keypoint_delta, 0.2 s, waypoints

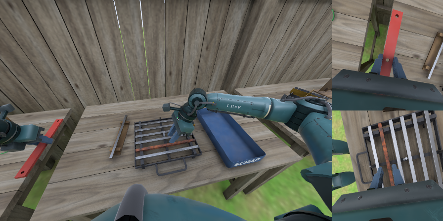R 24 420 318, -41 91 -9, -21 1 98, 26. L -475 387 271, -8 91 41, 98 0 21, 28. Base. Head -13 40. Camera 523, 0 64 76, 100 0 0

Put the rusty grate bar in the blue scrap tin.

R498503500501501499501501499 L500499500474499494528499505 B500500500
